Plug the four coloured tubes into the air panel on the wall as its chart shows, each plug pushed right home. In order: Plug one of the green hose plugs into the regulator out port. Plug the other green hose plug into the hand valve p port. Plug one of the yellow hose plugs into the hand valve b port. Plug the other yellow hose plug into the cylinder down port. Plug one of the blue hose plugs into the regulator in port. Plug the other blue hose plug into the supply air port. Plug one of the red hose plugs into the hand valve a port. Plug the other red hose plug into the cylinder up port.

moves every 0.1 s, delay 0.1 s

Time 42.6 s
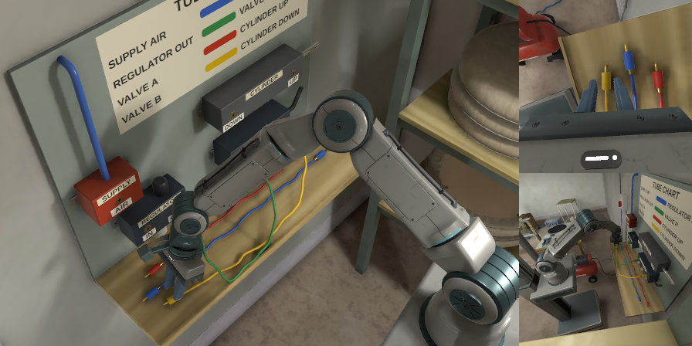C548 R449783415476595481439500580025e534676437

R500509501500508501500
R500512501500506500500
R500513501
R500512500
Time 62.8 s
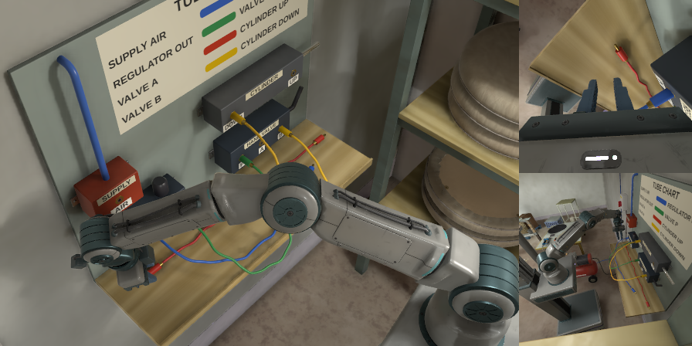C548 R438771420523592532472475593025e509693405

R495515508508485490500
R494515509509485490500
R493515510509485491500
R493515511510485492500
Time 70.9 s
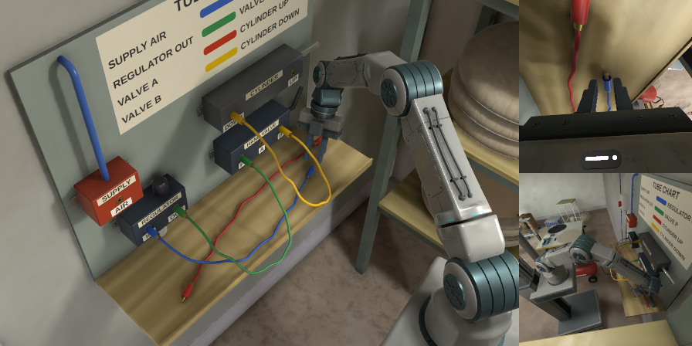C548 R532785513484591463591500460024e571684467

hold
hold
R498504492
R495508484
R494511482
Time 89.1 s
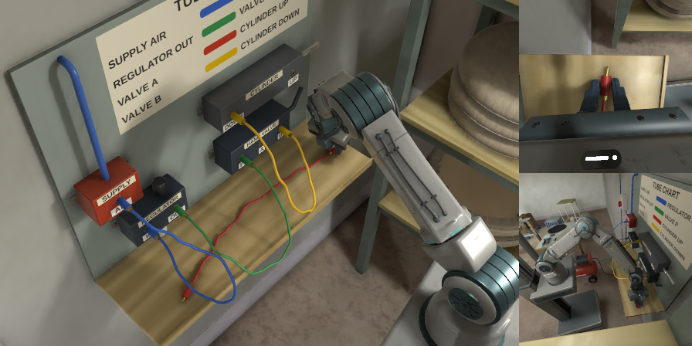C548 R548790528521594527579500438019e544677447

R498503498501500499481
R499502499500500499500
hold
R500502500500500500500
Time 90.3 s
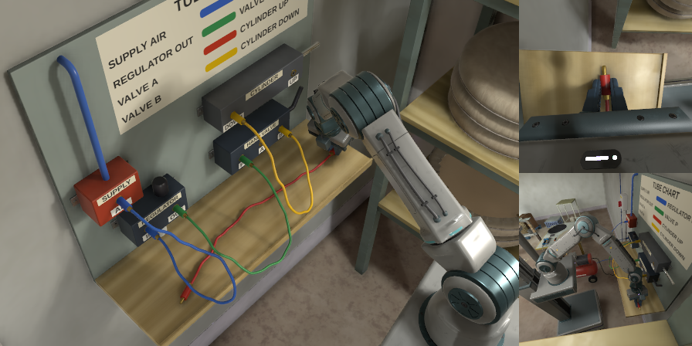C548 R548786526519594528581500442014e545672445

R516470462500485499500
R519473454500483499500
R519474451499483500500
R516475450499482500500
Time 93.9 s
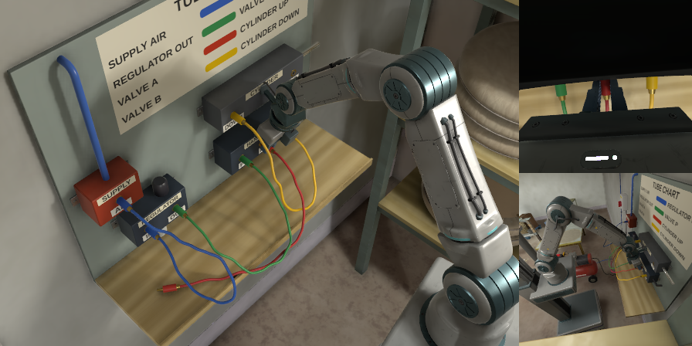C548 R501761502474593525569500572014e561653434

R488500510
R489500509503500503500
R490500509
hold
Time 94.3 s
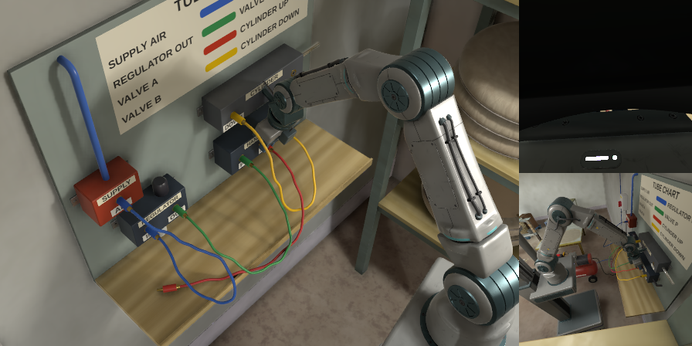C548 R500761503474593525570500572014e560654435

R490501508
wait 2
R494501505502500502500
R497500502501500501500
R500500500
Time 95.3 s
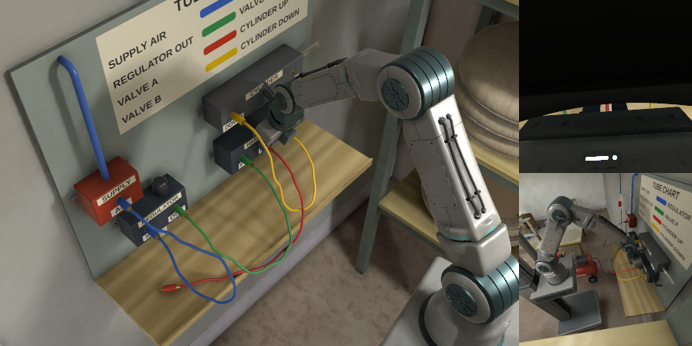C548 R500761503474593525570500572014e561653434

R501500498500500500519
hold
hold
R500500500
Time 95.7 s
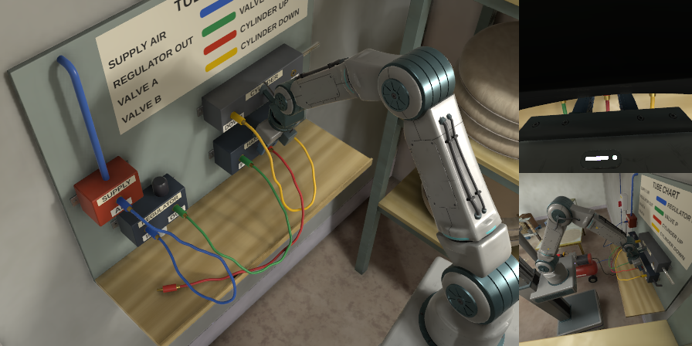C548 R501761503474593525570500572033e561653434

R501499499
R507488494500499499500
R515477487500497499500
R526469479501495500500
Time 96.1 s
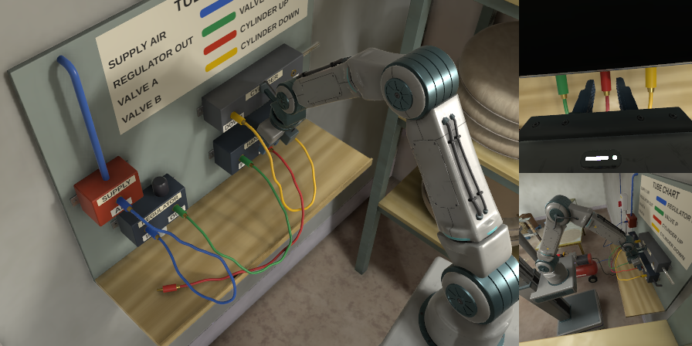C548 R503756500474593525568500573033e564649431

R534469473501494500500
R538470469501493500500
R539473467501492499500
R537476463502492499500
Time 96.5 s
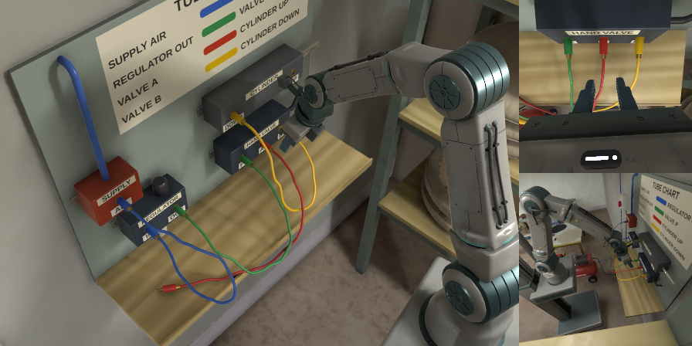C548 R518744489471593524561498579033e579639417

R533479458502491499500
R524481452502491500500
R515484448502490500500
R505488445502490499500
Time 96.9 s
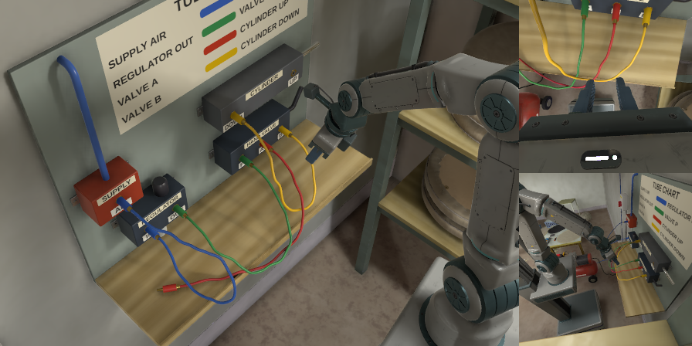C548 R528736470469592524550495586033e590633397

R497492444502490499500
R488499445502489500500
R481507448502489500500
R473518455503489500500
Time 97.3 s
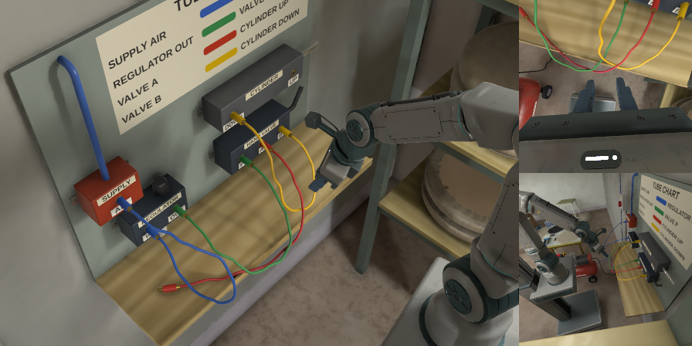C548 R525735447466591523537491592033e595632382

R467527463503490500500
R465533472502491500500
R465533477502492500500
R468531480501493500500
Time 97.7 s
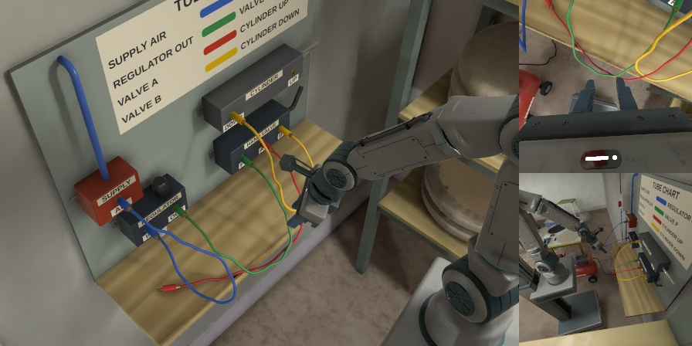C548 R511747435463590522525487596033e588632392

R470527482501493501500
R473525484501494501500
R475524485501495501500
R476523485502495500500
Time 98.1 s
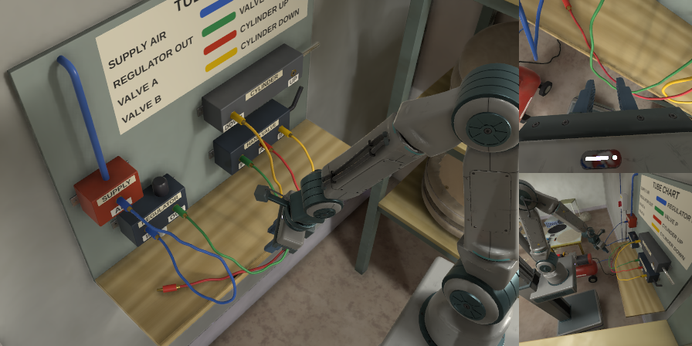C548 R500758428461590520516486598033e574635399

R477523486502495500500
R474523485502495501500
R471525483501494501500
R465527482502493501500
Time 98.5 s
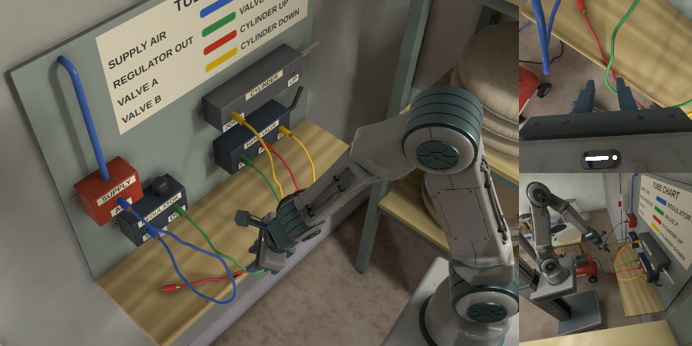C548 R489768421459589519509484598033e555641391

R459527483502492501500
R453525485502491501500
R449521492502491501500
R446516500501490501500
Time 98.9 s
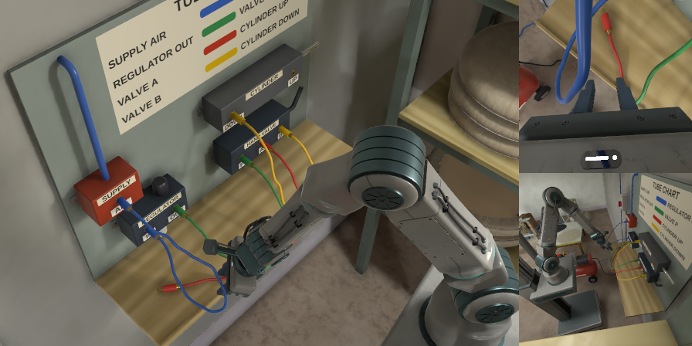C548 R470779416456588516497481598033e538652386

R445511505501490502500
R448505511501492502500
R458502510501493501500
R469499509500495501500
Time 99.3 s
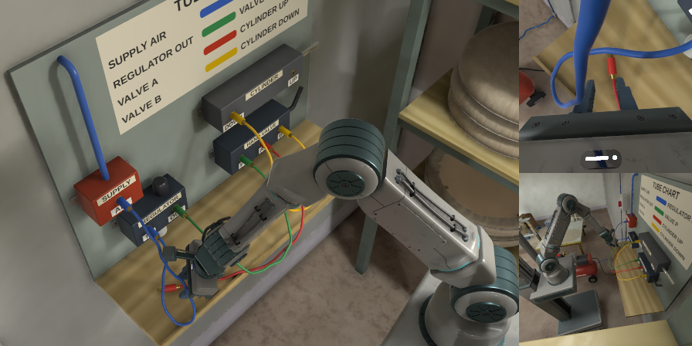C548 R450782419453588512486479597033e530661404

R484499506
hold
hold
hold
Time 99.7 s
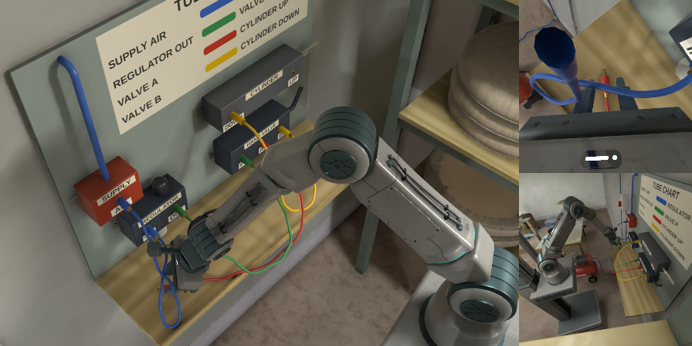C548 R446782420452587511484480597033e530663410

R500500500
hold
hold
R501499499
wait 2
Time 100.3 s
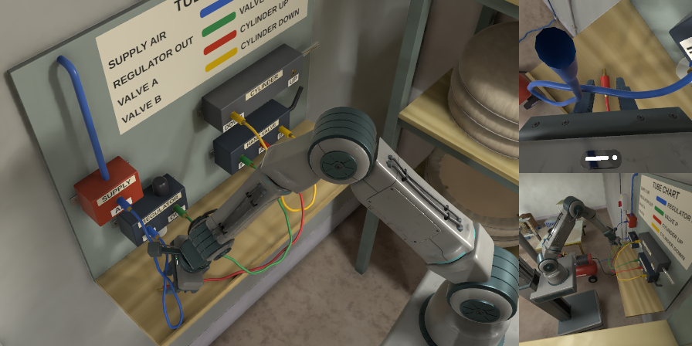C548 R446782420452587511484479597033e530663409

hold
hold
R500500500
R500502500
R500507501500499500500
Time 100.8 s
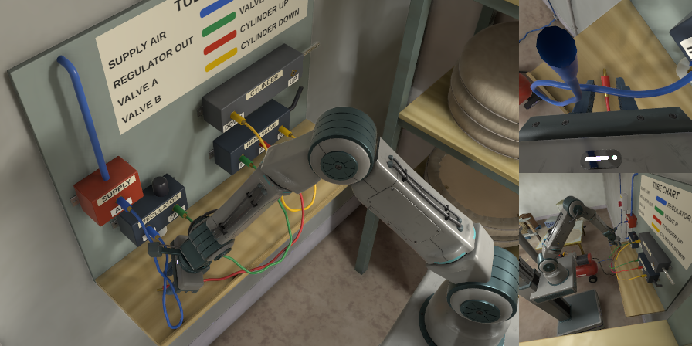C548 R446782420452587511484479597033e530663409

R500512502500497500500
R499514503
R499513504
R499511502
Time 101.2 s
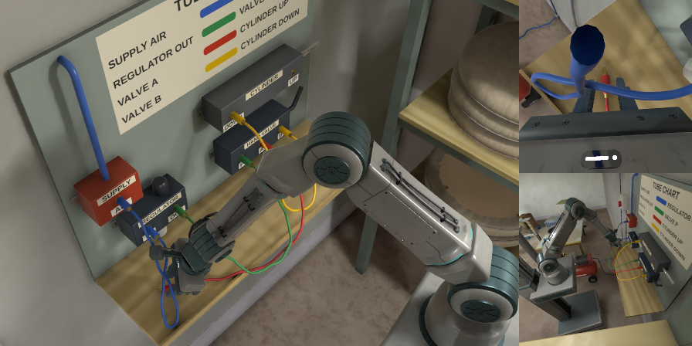C548 R445787421452587509481480596033e527666409

R501510502
R500507501
R500505501
hold
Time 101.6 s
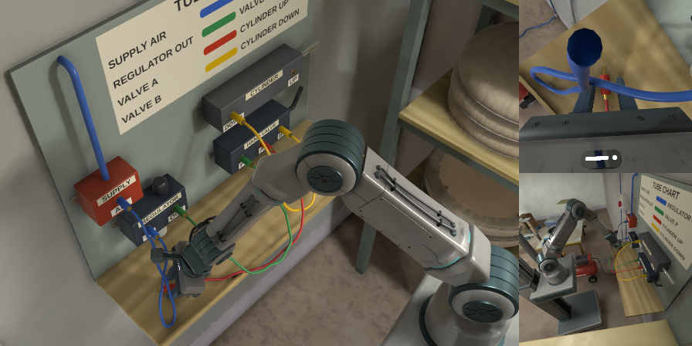C548 R446789421452587509481480596032e525667407

R500504500501500500468
hold
hold
hold
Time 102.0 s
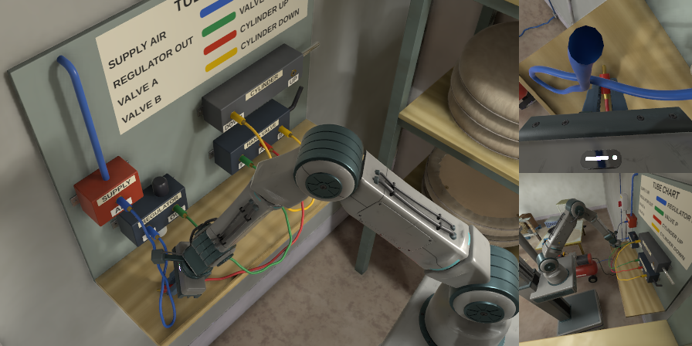C548 R446790421451587510482479596014e525667405

hold
R500502501500500499500
hold
hold
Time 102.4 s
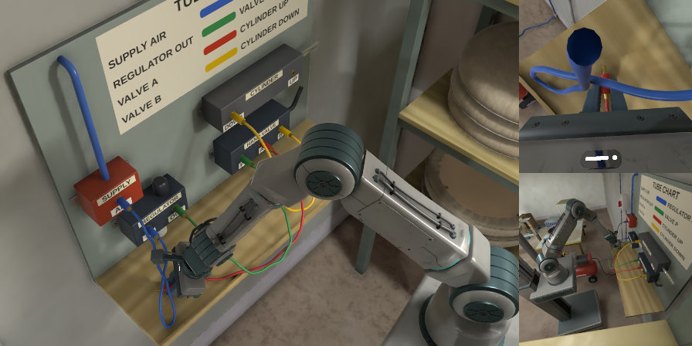C548 R446790421452587510481479596014e525667406

hold
R505490496500502499500
R513478492499504499500
R529472487499505499500
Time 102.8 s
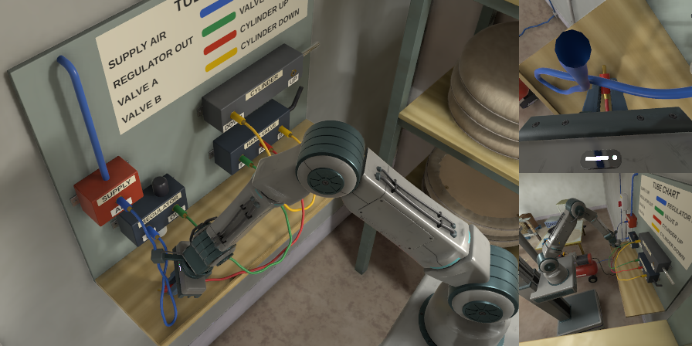C548 R448786420452587510484480597014e528664405

R545478486499506498500
R553482488498507497500
R556484494498508497500
R558483501498509496500
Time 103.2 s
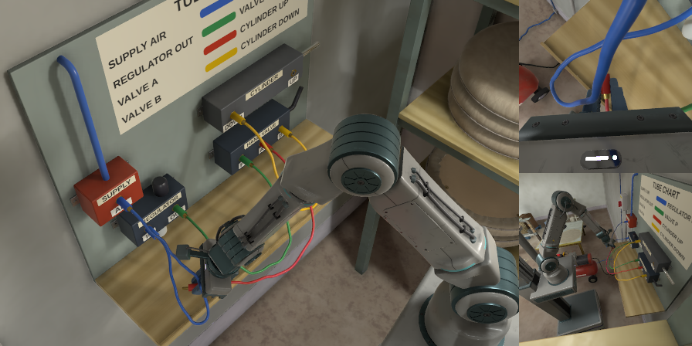C548 R468778416456589513492482598014e539651394

R557482503497509496500
R556479507497509496500
R555477510497510496500
R553474511497510496500
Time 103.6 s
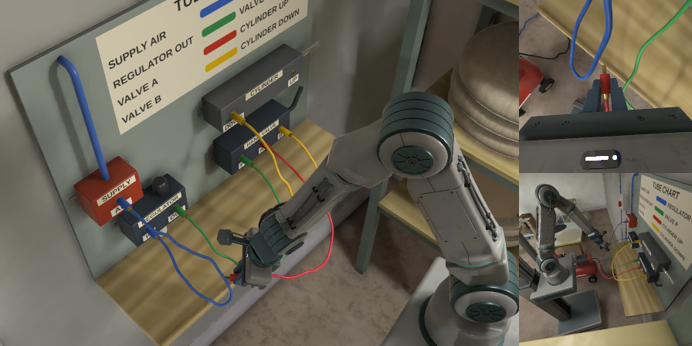C548 R490769418462591515505486599014e558641397

R551473514496510496500e558481512
R549472519496510496500e556484499
R547471521496510497500e552487485
R543470525497510497500
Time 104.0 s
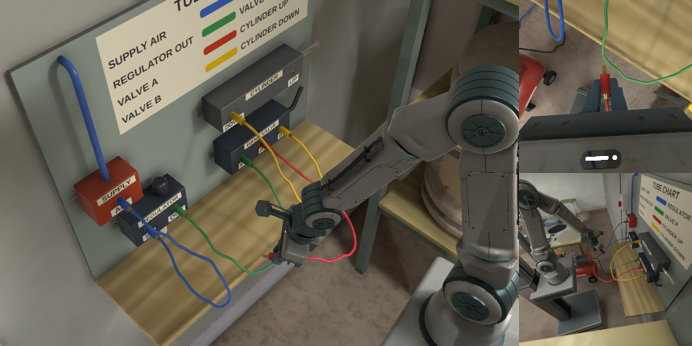C548 R510758425469594515518490598014e581634397

R540469530497509499500
R538470533498508500500
R537471534498508501500
R535471536499509502500
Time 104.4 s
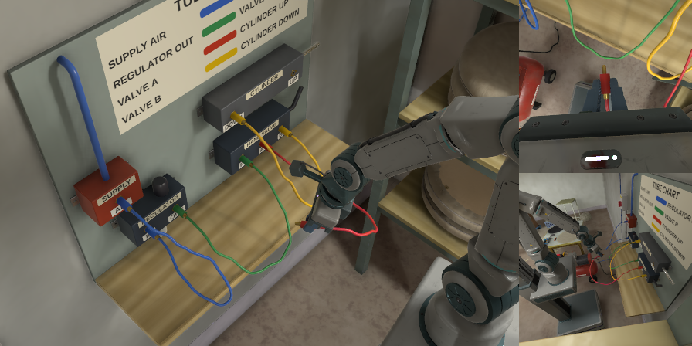C548 R526745437470594515530494595014e594632385

R533472539500509503500
R530474544501509503500
R526476547501509503500
R519479551500510503500
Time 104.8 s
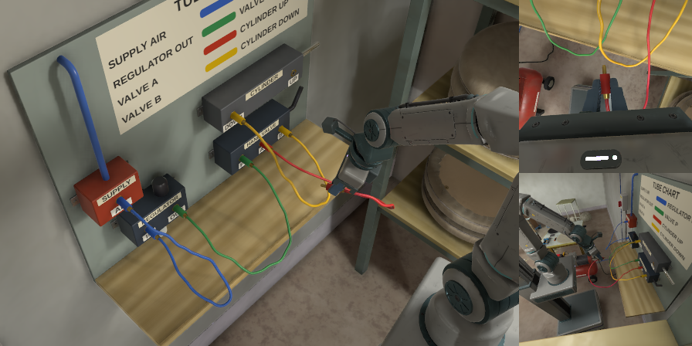C548 R539734455468593519542496591014e598632381

R514481554500510503500
R508483556501510503500
R503484557501509503500
R497485557501509503500
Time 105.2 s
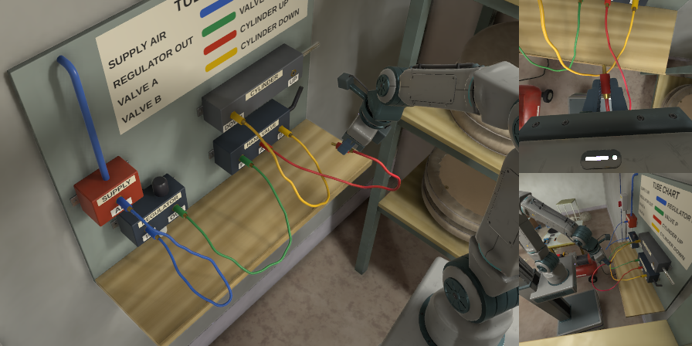C548 R543727477467591524554498584014e594632392

R492487558501509503500
R486490556501509503500
R480492554501508502500
R474494551502507502500
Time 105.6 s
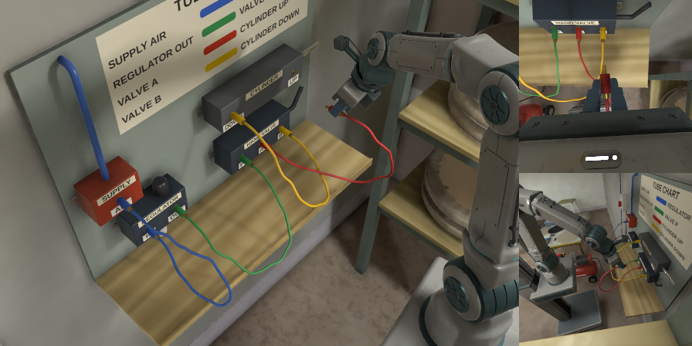C548 R538722500467590528564500577014e587635408

R472495546502506502500
R474497536501505502500
R478498525
R487499513501501500500
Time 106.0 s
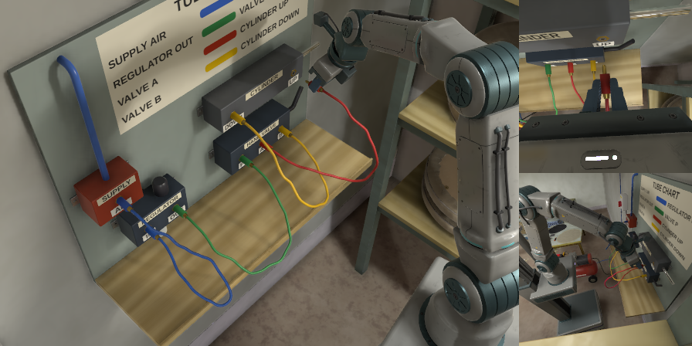C548 R527721516467589531569500572014e580640421

hold
R500500500
hold
hold
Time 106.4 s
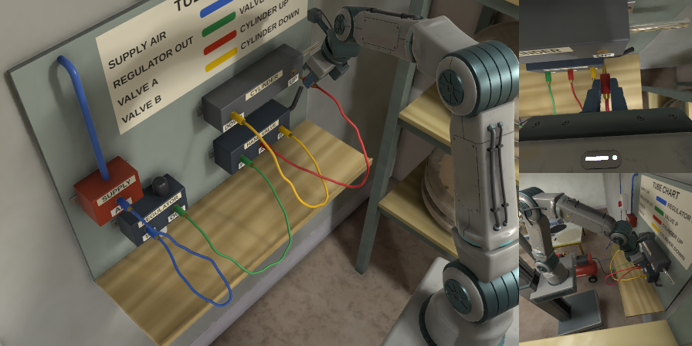C548 R526721517467589532569500572014e579640422

hold
hold
R497499502
R494498505500500501500
R493499507
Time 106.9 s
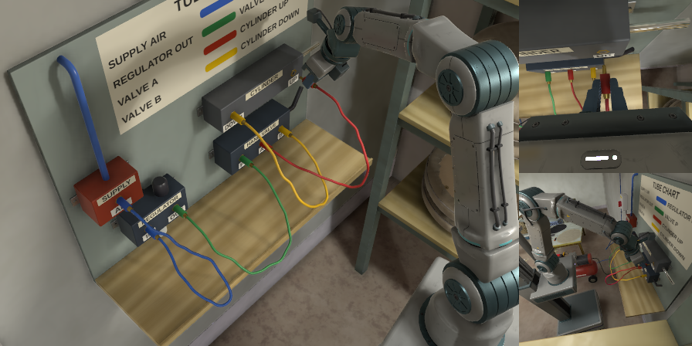C548 R525721517467589532569500572014e579641423

R493500507
R493500506
R493500506
R493499507
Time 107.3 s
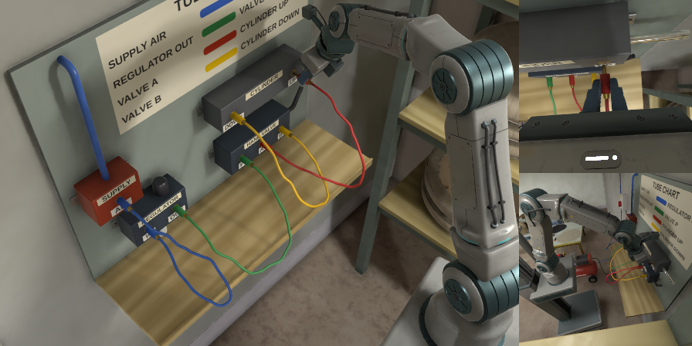C548 R522721520466589532569500572014e577642425

R493499506501500501500
R492499506
R492499506
R491499506502500502500
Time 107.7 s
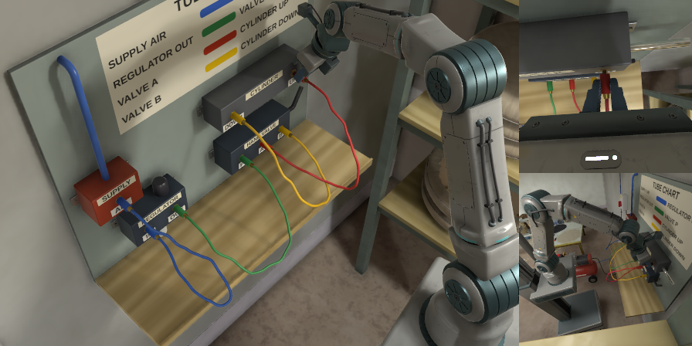C548 R521721522467589532569500572014e576644427

R490499507
R490499506
R491499505
hold
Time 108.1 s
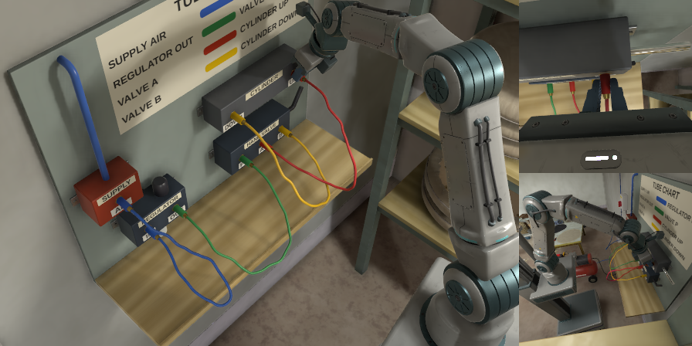C548 R520721523467589532570500572014e575644428

hold
hold
hold
R494499503
R497499501501499501500
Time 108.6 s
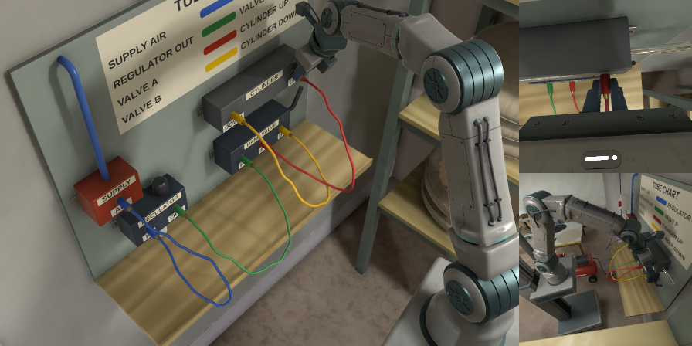C548 R520721523467589532570500572014e575644428

R499500499
R500500498500500500500
R501500498
hold
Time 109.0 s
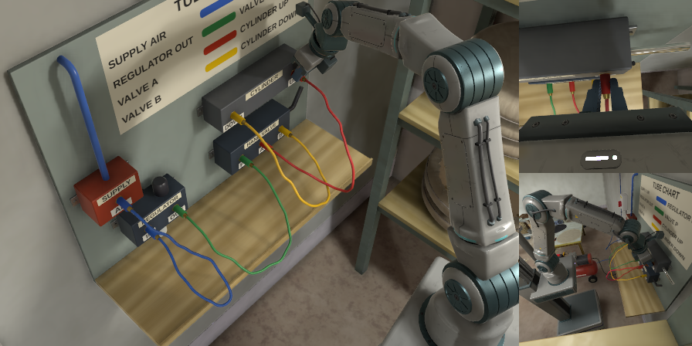C548 R520721523467589532570500572014e576644427

hold
R500499499500500500500
hold
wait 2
R500500500
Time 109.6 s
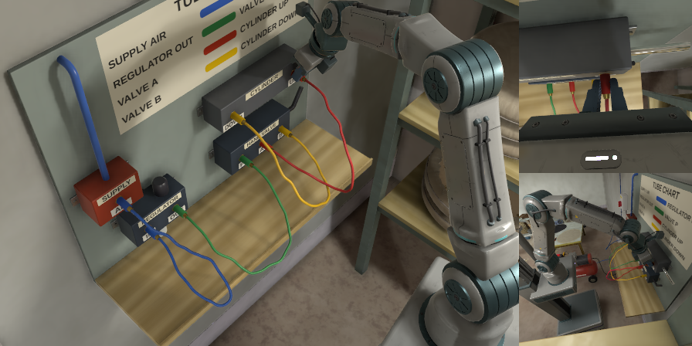C548 R520721523467589532570500572014e576644427

hold
hold
hold
R501500500500500500511
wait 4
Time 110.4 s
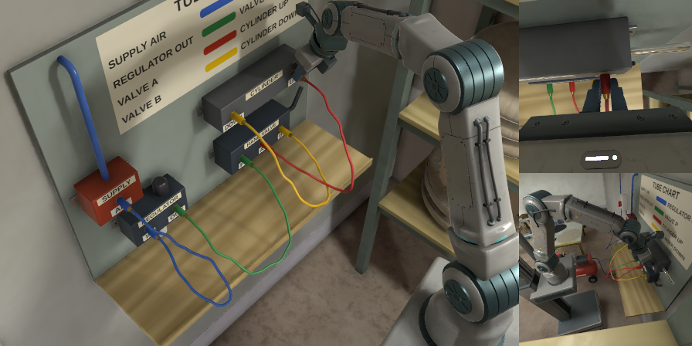C548 R520721523467588532570500572014e576644427

hold
hold
hold
R500497498
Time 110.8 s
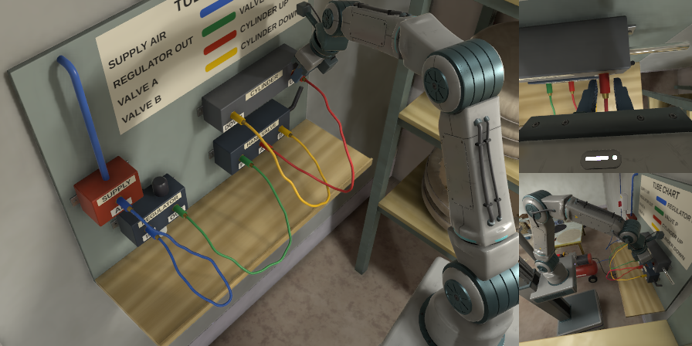C548 R520721523467589532570500572025e576644427

R506488492
R513479486500499500522
R522472479
R527470474499500500540
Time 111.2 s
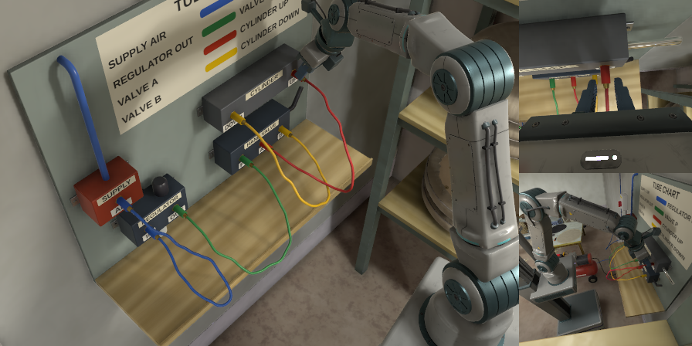C548 R525714518466588532569500572047e580640421

R530472470499500500521
R532474469500500500522
R532478470
R530481472500500500521
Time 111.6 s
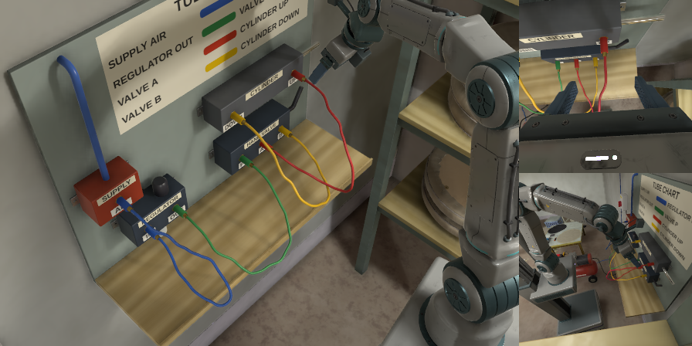C548 R538703505466588533569500572089e589634405

R524486477499500500500
R518490483
R509495491
hold
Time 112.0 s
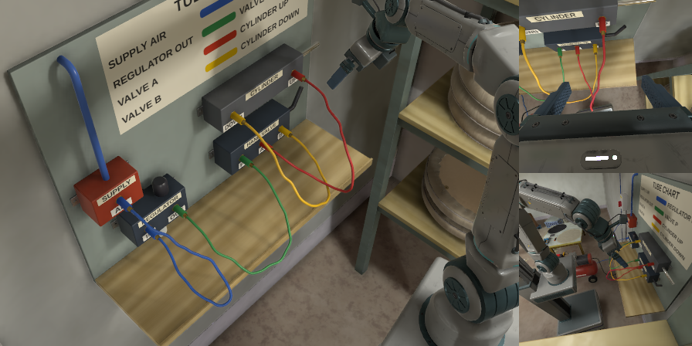C548 R546698498466588532569500572110e593632397

hold
hold
hold
R500500500
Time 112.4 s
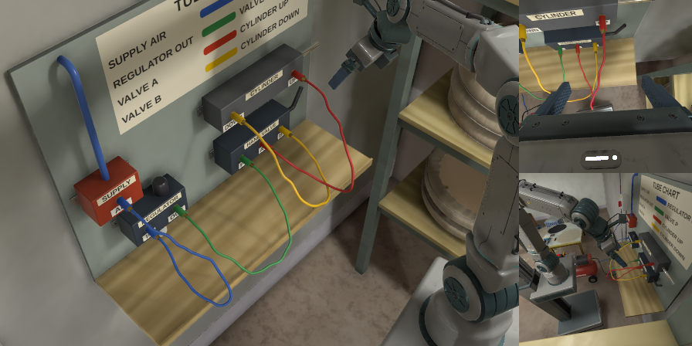C548 R545698498466589532569500572110e593632397

R500500501
hold
hold
hold
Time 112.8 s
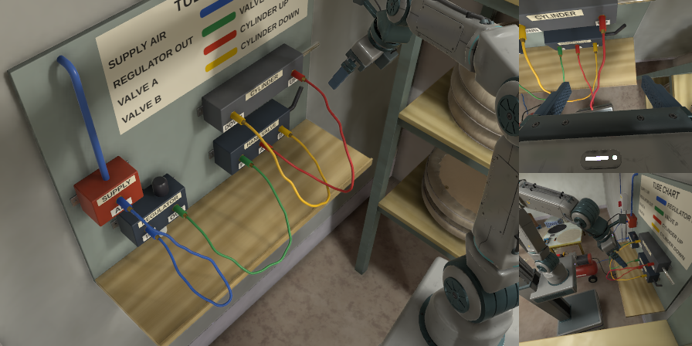C548 R545699498466589532569500572110e593632397

hold
